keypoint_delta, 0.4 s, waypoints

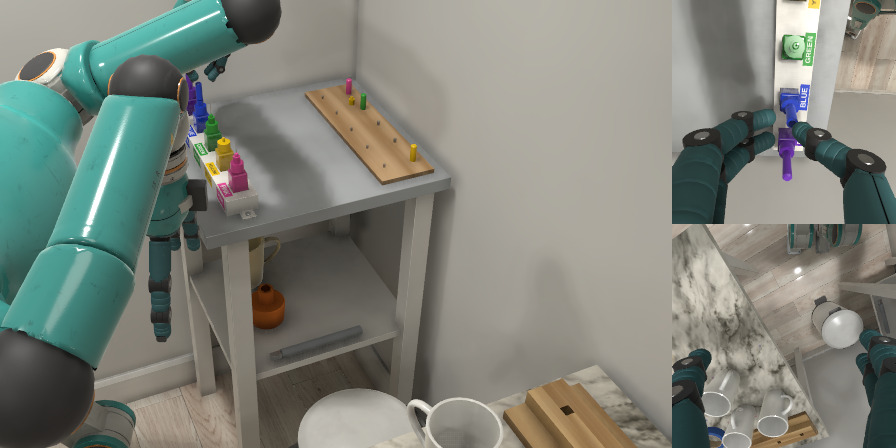R -170 606 691, 0 100 0, 0 0 100, 126, tips 0 -75 146, 12 74 147, -12 74 147. L -235 695 1379, 0 100 0, -91 0 -41, 14, tips 0 16 146, 12 -15 146, -12 -15 147. Base. Camera 847, 1 60 80, 100 -2 0

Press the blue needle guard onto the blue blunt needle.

R500500501 L507507503495500498503500501t500500500i500499500m500500500 B500500500
